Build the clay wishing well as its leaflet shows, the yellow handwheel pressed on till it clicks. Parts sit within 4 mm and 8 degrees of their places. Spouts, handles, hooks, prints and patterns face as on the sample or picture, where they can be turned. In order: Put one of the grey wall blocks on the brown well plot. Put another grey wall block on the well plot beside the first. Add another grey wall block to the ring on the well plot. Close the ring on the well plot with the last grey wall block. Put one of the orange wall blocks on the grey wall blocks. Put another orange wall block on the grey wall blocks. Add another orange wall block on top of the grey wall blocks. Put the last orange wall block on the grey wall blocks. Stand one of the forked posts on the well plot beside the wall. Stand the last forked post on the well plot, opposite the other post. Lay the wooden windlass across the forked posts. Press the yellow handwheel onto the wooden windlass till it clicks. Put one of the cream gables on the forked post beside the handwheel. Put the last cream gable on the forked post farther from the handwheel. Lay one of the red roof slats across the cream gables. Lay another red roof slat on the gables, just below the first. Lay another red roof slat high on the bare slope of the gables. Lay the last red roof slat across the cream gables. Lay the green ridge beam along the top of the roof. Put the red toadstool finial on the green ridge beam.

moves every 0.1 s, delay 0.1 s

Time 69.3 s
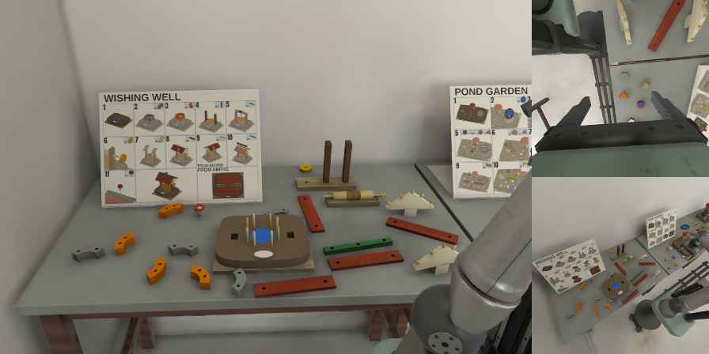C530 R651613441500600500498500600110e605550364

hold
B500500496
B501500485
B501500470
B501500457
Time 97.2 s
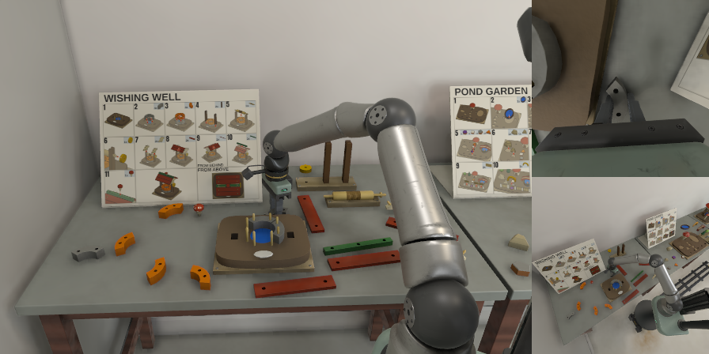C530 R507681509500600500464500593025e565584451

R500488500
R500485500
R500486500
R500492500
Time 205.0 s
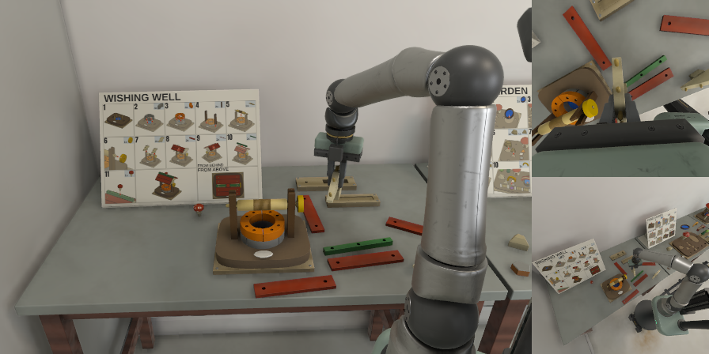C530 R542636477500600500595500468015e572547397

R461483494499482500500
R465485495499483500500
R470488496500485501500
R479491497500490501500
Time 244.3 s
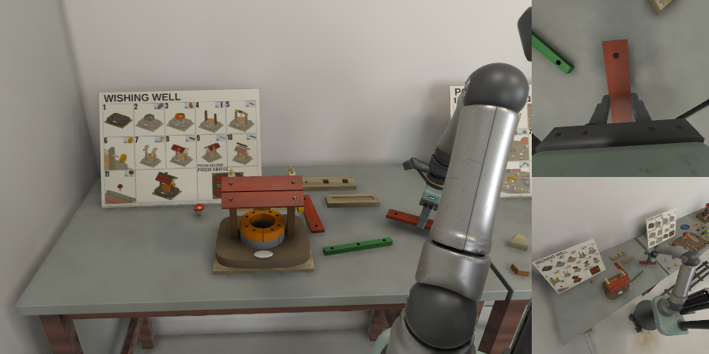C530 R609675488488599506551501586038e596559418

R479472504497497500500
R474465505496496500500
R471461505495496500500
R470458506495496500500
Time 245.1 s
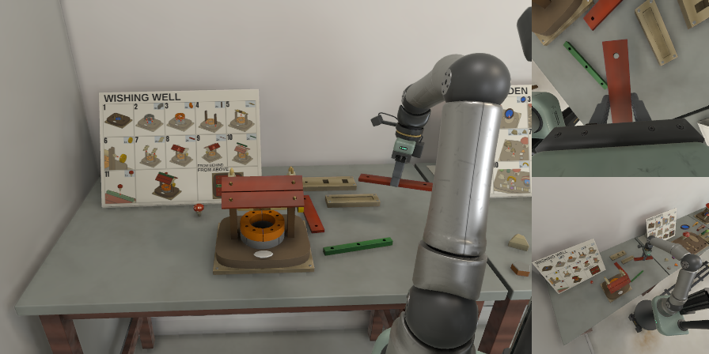C530 R586642493488599492541512591038e584554413

R465464504494495501500
R460470501494495501500
R456477499493494502500
R452485496492494502500
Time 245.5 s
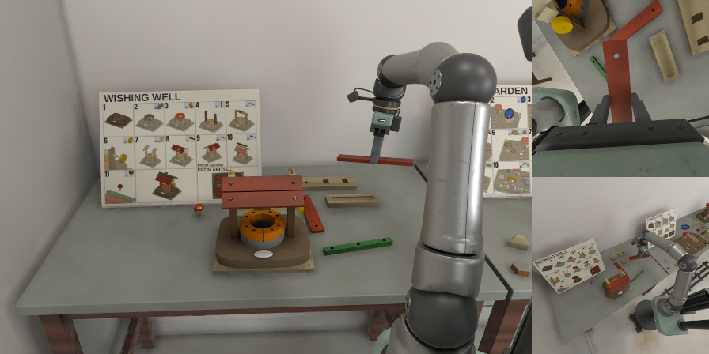C530 R569627494487598483533521592038e580554415

R450492494492494502500e491507515
R448497492492493502500
R449499492492493503500
R449500492492494503500
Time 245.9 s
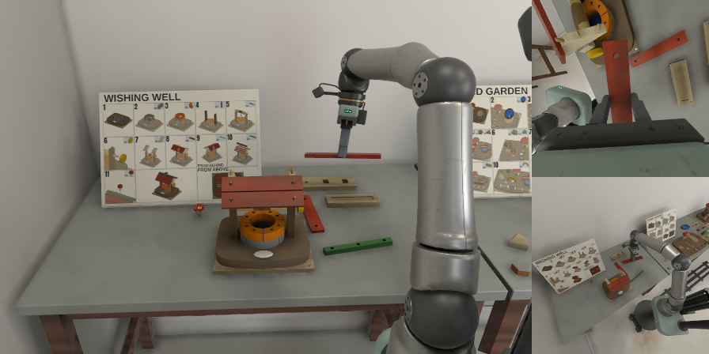C530 R547624492487594469523533592038e575557421

R449499492493494503500
R449499492493493503500
R449500492492493503500
R449500492492494503500
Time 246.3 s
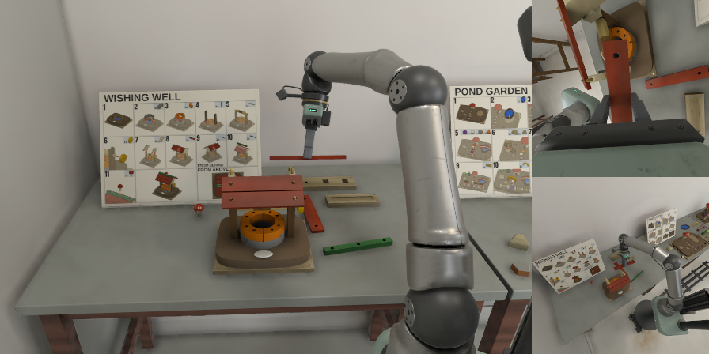C530 R524623488487590457512544589038e568562429

R450499492492495504500
R456499492493495504500
R463499494494496503500
R473499496496497502500
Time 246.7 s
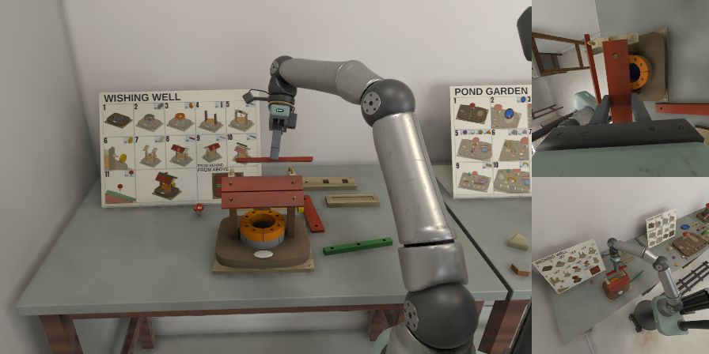C530 R503623485487583446502554584038e558571438

R484500498498498501500
R494500499
hold
hold
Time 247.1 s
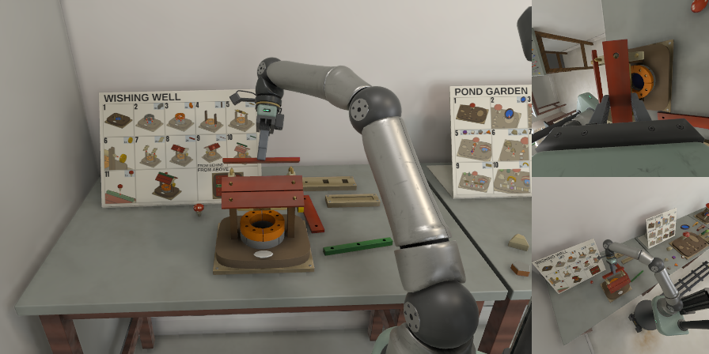C530 R497623484487582444499557582038e553575441

R500502497
R500503493502499500500
R500504493
R500505495
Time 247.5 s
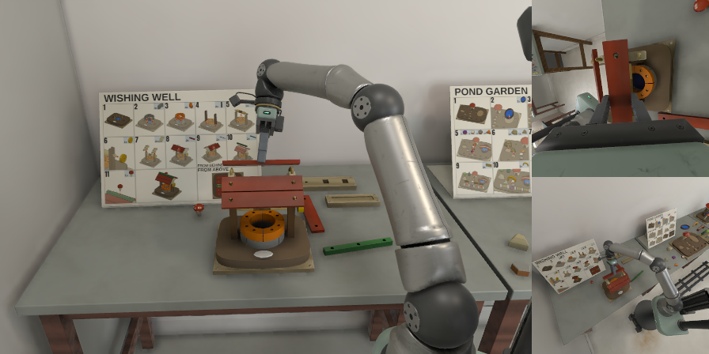C530 R496624482487582445499555583038e554574440

R500507497
R501507495
R501507495
R500506496
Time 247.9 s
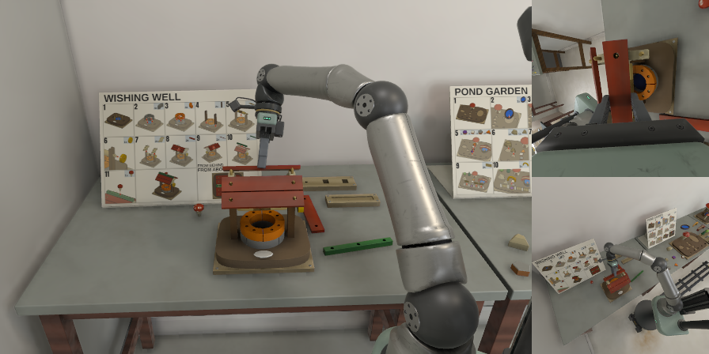C530 R497627480487583445498555583038e555572438

hold
hold
hold
R500500500500500500511
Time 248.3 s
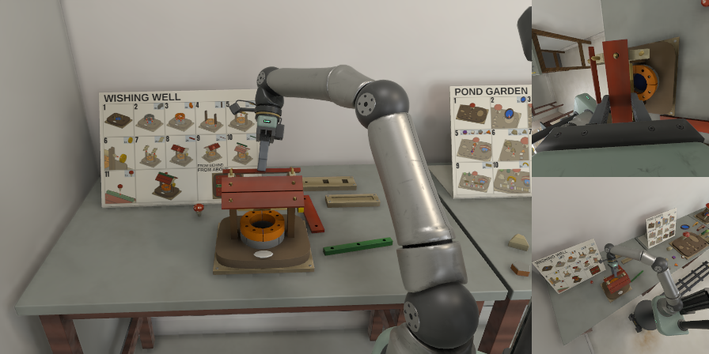C530 R497628480487583445498555583038e555571438

hold
hold
hold
R500498502
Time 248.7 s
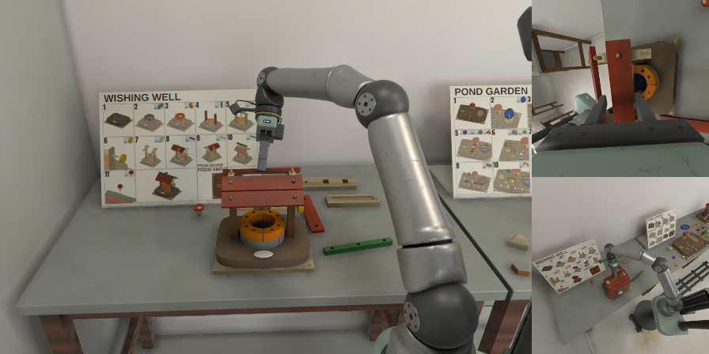C530 R497628480487583445498555583049e555571438

R500493505
R502489509501502499500
R506487514503505497500
R511489516505509495500
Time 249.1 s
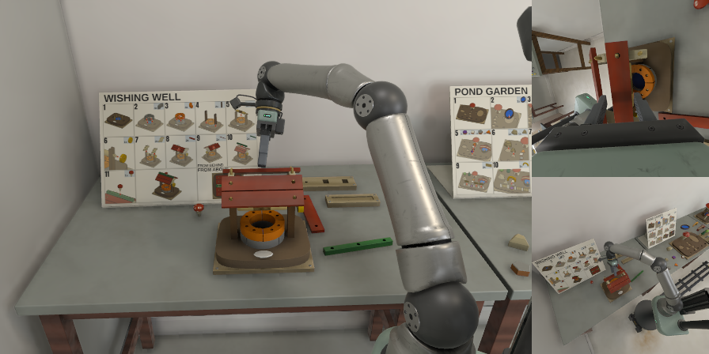C530 R497625483487583446501554584049e554572438

R515495515506512493500
R517499513507514492506
R517501513507515492500
R517501513507514493500
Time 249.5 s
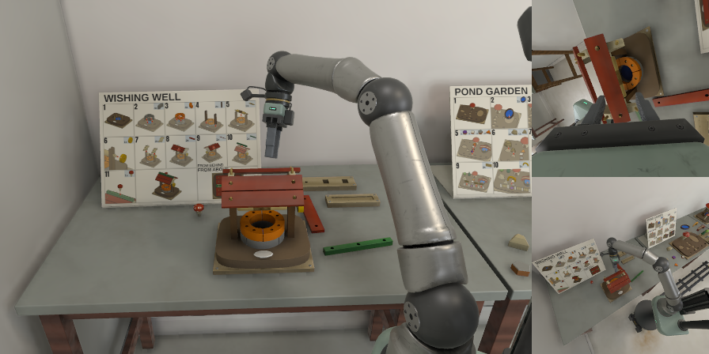C530 R504623489487589457523545586055e556570436

R517502513508514493500
R518501513508515493500
R518500513508515494500
R517502513508515495500
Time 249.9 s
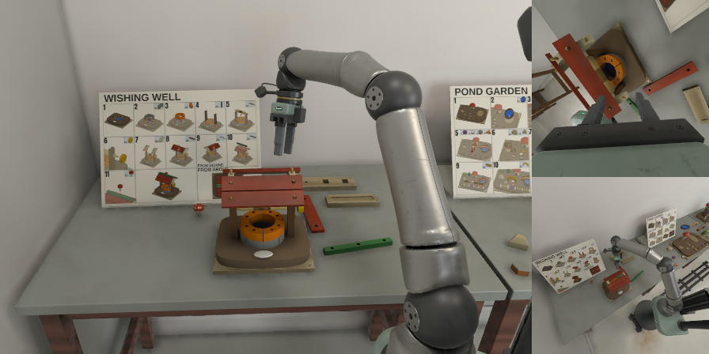C530 R512623495489595470547531583055e558565432

R516505512508515496500
R515509512508516496500
R515514511508516497500
R513520511508515498500
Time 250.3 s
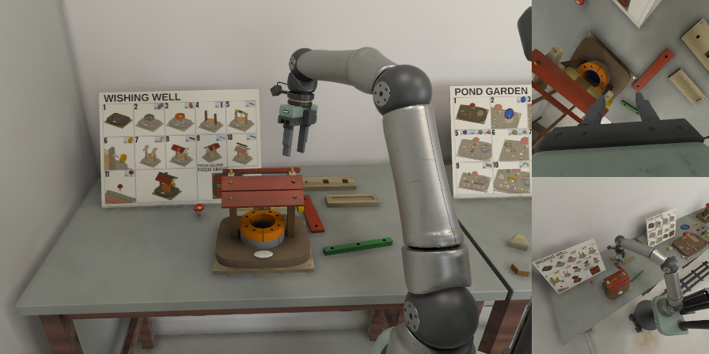C530 R519626500490598485567518572055e560561427

R512524510508516498500e506495493
R511530509507516498500
R511533509508515499500
R510536509508516500500
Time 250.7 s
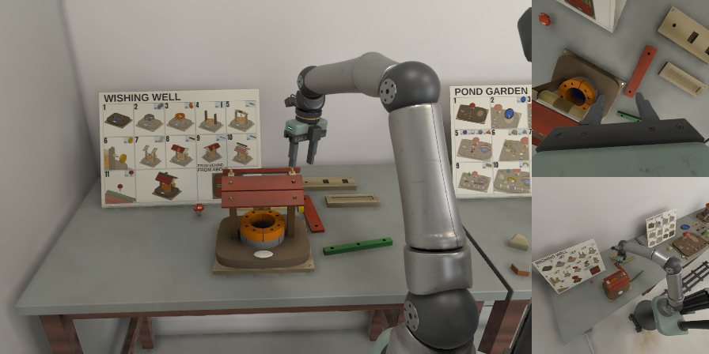C530 R525638505491600499583509555055e562559423

R510537508508516501500
R510538508508516500500
R510538508509516500500
R510536508508515500500
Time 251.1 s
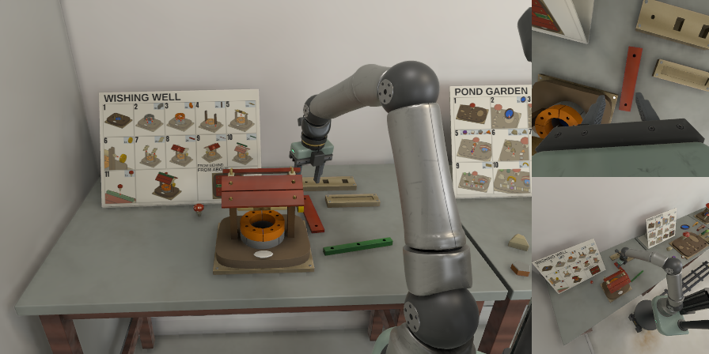C530 R529655508492599513594503533055e561559423

R509532507507513500500
R507525506506510500500
R505517503504507500500
R503509502502504500500
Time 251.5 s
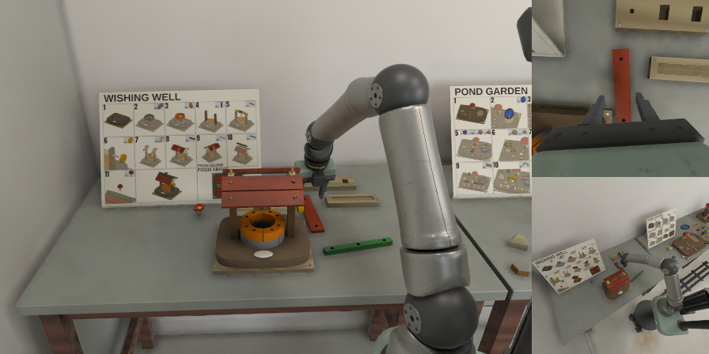C530 R533668511495597524599501515055e558561425

hold
hold
hold
R499506501
R499513502500500499500
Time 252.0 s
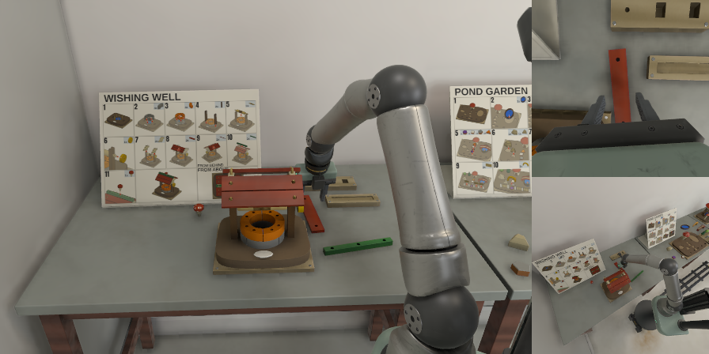C530 R533670511496597525599501513055e557561425

R500520503
R500523503
R500520503
R500513502
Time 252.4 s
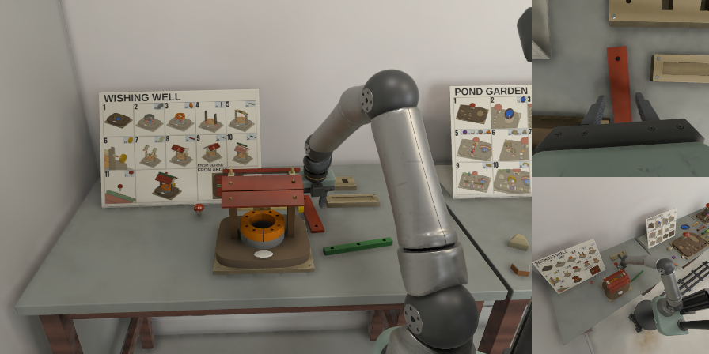C530 R533678513497597525599500513055e555565430

hold
R500501500
R500500500500501500471
hold
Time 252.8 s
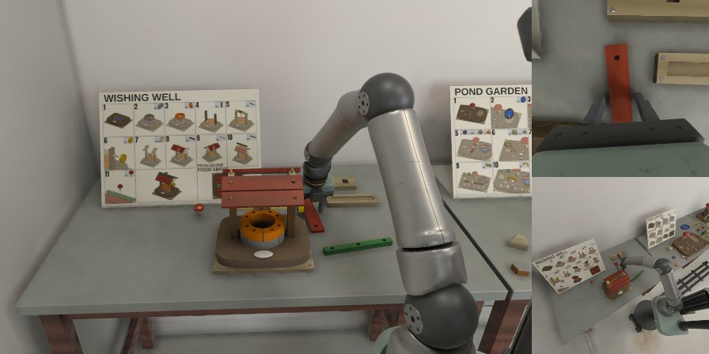C530 R533681513497597525599500513055e554566432

hold
hold
R500499500
R500494500
R500488500
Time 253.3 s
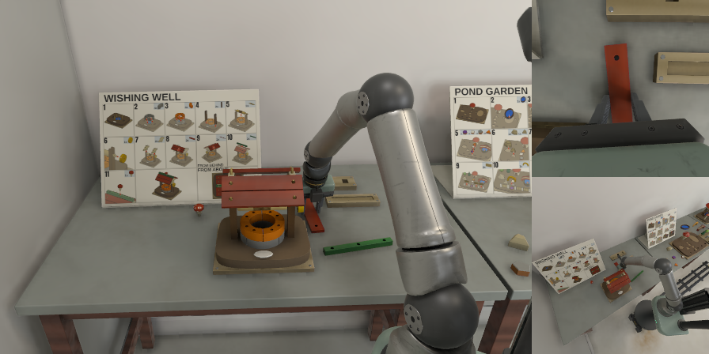C530 R533681513497597525599500512038e554566432

R500486500
R500487500
R500492500
R500497500
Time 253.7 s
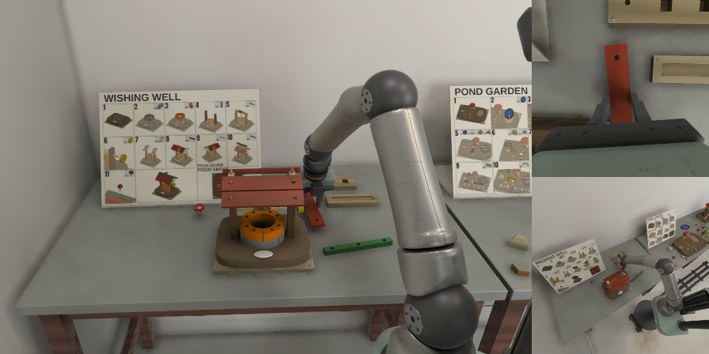C530 R533675513497597525599500512038e555564429

hold
hold
R499496499499498500500
R497491498498495501500
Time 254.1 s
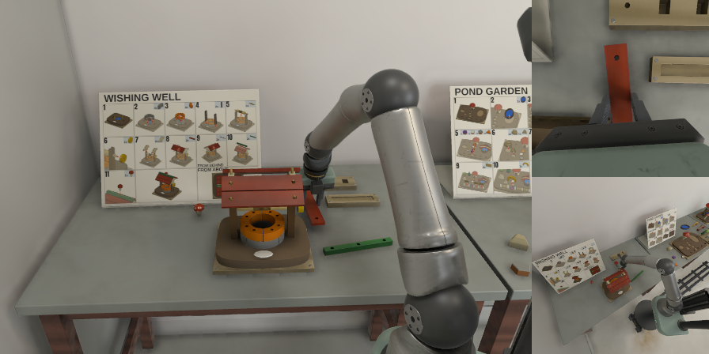C530 R533675513497597525599500512038e555564429

R495482497496492501500
R492473496495489501500
R490467495494486501500
R490464493492484502500
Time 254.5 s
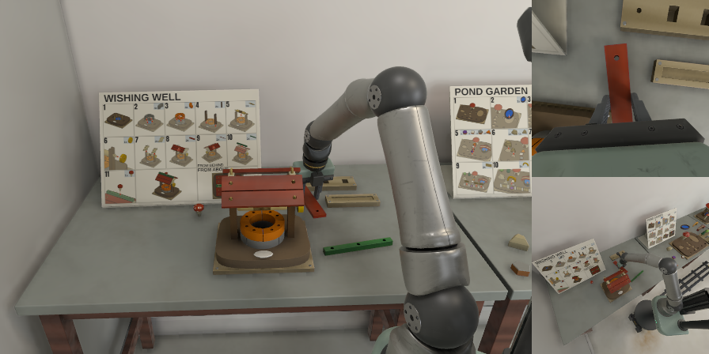C530 R531667512493598520597502524038e559562427

R490463494492484502500
R490463494492484501500
R490464493492484501500
R490466493493484502500
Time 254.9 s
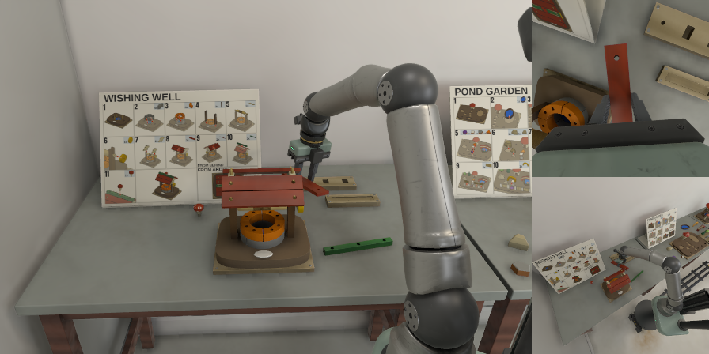C530 R526650509488599506588508547038e562561426

R488470493493485503500
R487475493493485504500
R486481492493484505500
R485484491493484505500e503508512
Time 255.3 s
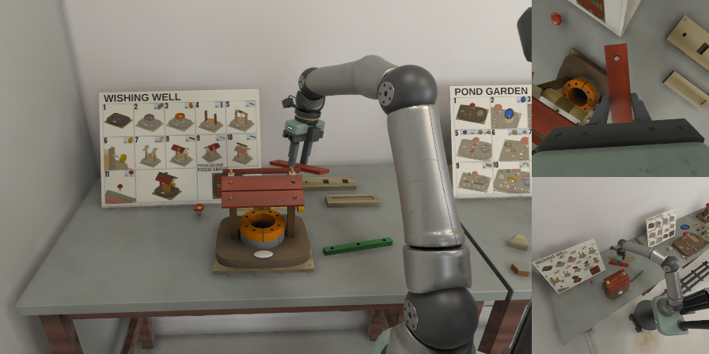C530 R521637506484598492574518565038e563562428

R484487491494485505500
R484490492494485506500
R483491491493485507500
R482493491493485507500
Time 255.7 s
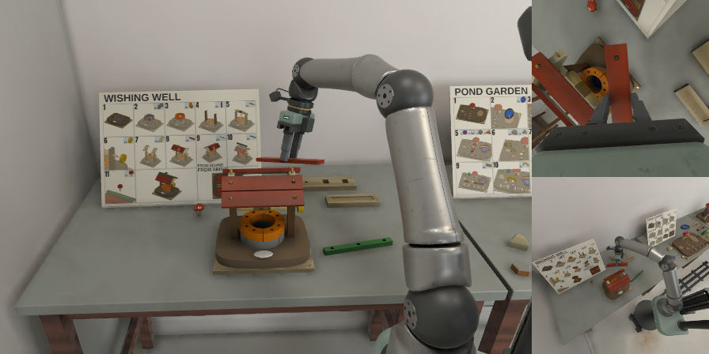C530 R514630502479595478554530579038e563565433

R482495490494485507500
R482497490494485508500
R482498490494485508500
R482499490494485508500
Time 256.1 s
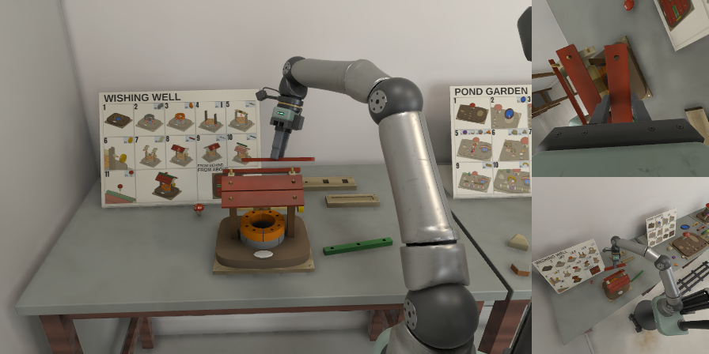C530 R506628498476590463530543585038e561571439

R482499490494486508500
R484499491494487507500
R488499493496490505500
R492499495498493503500
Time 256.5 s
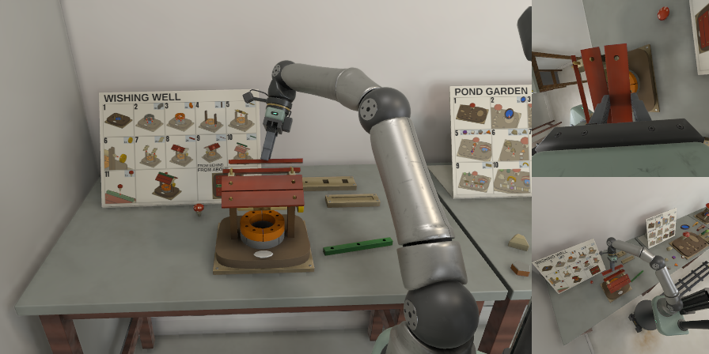C530 R498627494475583450506553585038e558577444

R497499498499497502500
R499500500
hold
hold
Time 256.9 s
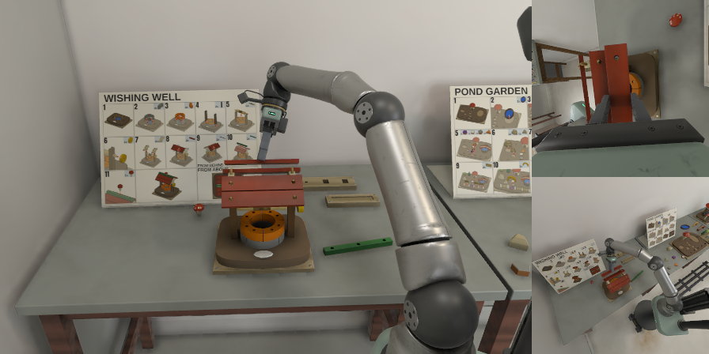C530 R496627493475581447499555584038e557579446

R499504499498500500500
R499507498497500500500
R499507498
R500506497499500500500
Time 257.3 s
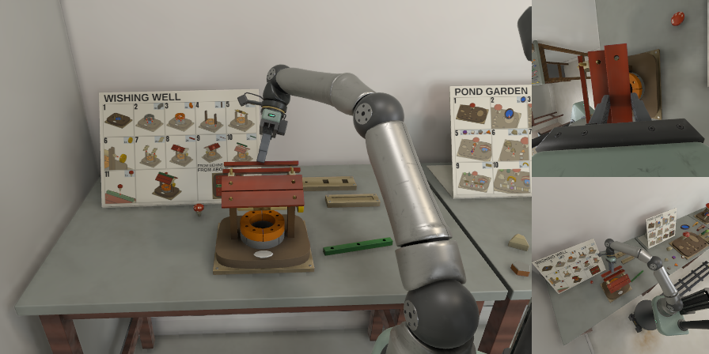C530 R496629492475580445499557582038e557580447

R500506496
R500506497
R500504497
R500503498
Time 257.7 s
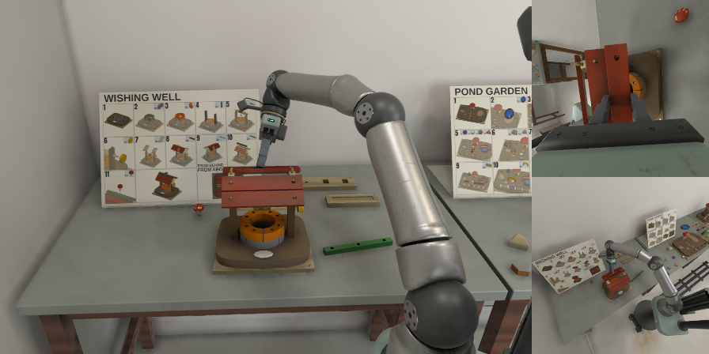C530 R496631491475579444499557582038e557580446

R500502499
hold
hold
R500500500500500500511
hold
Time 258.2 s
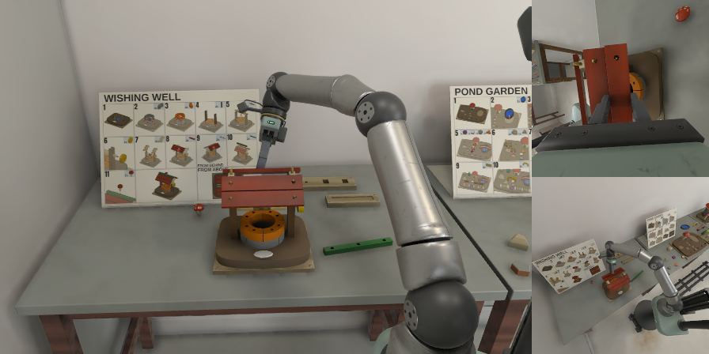C530 R496632490475579444499557582038e557579446

hold
hold
R501499500
R500495503
R501491506
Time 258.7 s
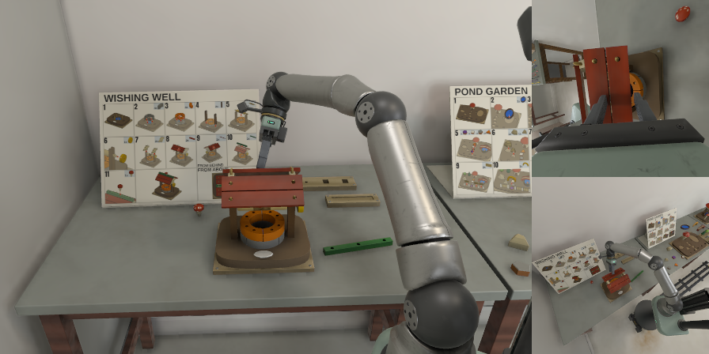C530 R496632490475579444499557582049e558579446

R506488509502500499500
R515487510504499499500
R528492507507497499500
R540499503510496498485
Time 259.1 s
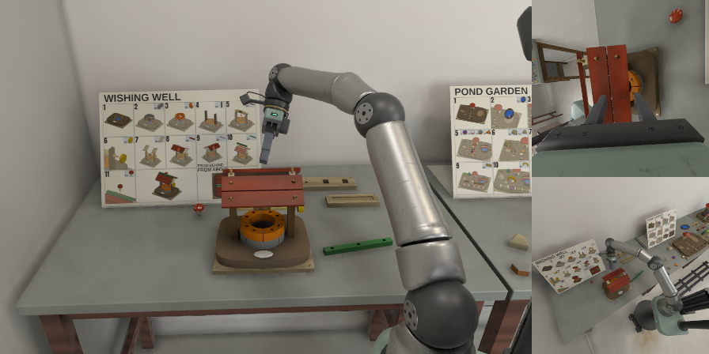C530 R499627494476581447499555584049e557579446

R548500498512496497500
R551501496513495497500
R551501493513495497500
R550502489513495496500
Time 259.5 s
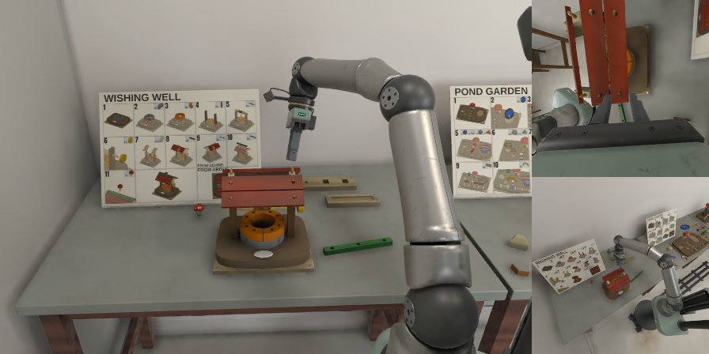C530 R519627493483590460495540592034e568567435

R548508485513495496500
R544515482512495496500
R537525482511495496500
R530534482509496497500
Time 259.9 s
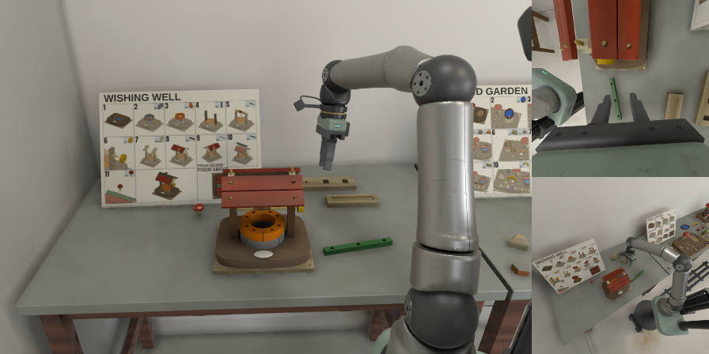C530 R540631486490597477489522597034e574554416

R525540483507497497500
R522542483507497497500
R520543483507497497500
R519543484506497498500e505499495
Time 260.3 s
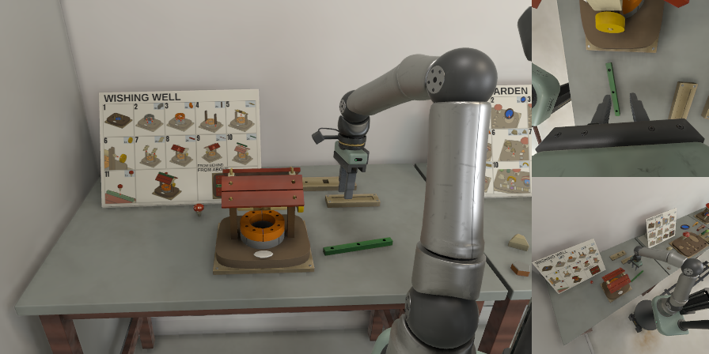C530 R552648478496599489484510598034e575550406

R517539486505497498500e506500499
R515532488505498498500
R510522491504499498500
R506513494502499499500
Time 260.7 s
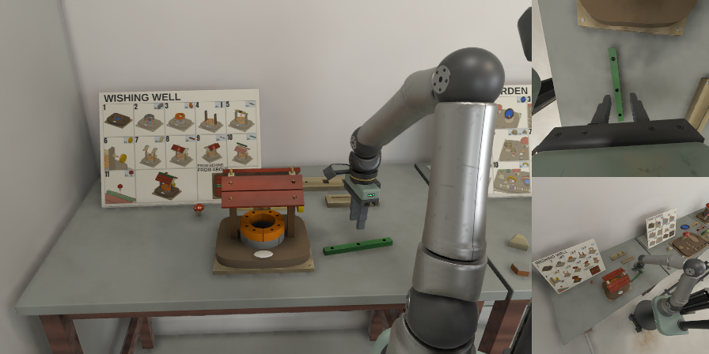C530 R560666472499600498480502598034e577550405

R503506498
hold
hold
R499500500
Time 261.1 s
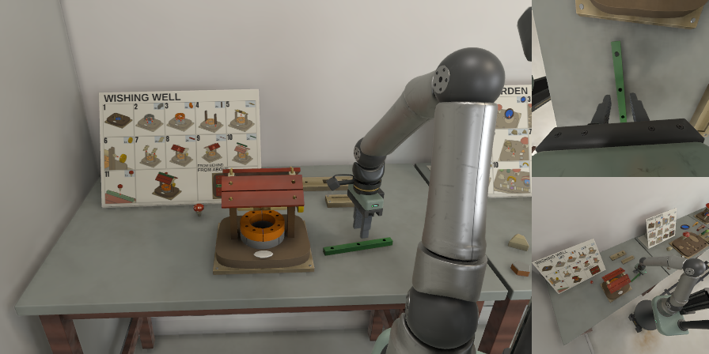C530 R562669470500600500480500598034e577550405

R499501500
R500506500
R500513500
R500521500
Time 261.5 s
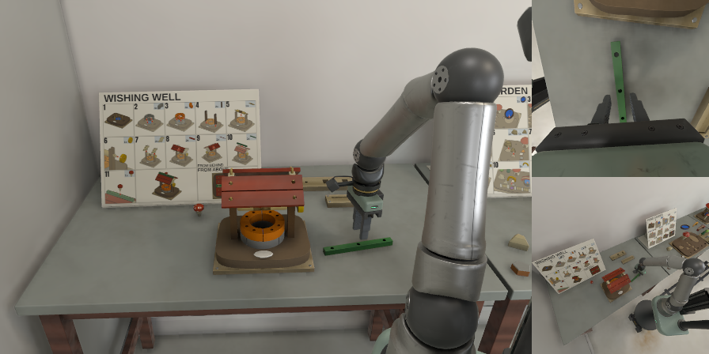C530 R561671470500600500480500598034e577550406

R500525500501501500500
R499520499
R499512499
R500506500
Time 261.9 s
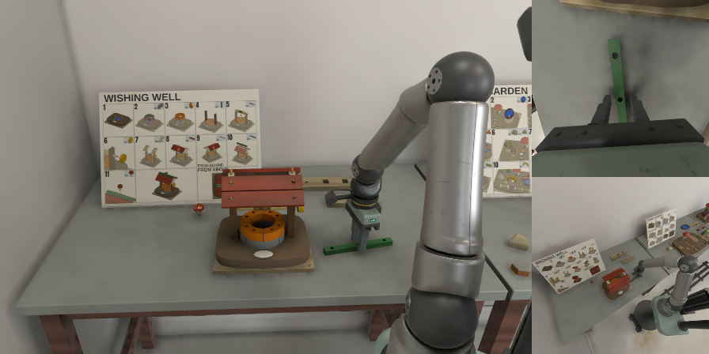C530 R561680470500600500480500598034e578553413

hold
hold
R500499500500499500474
hold
hold
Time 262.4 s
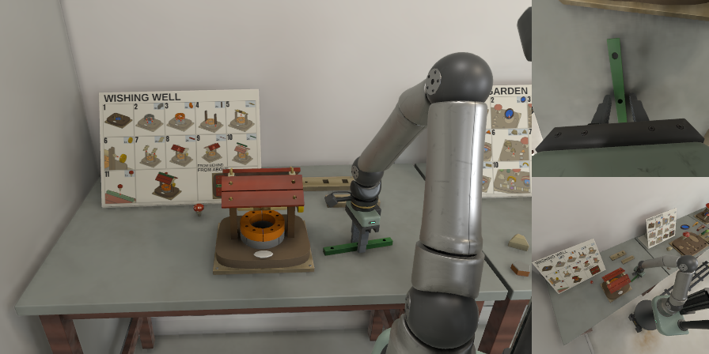C530 R561681470500600500480500598020e578553414

hold
R500499500
R501494500
R501489500
R500486500
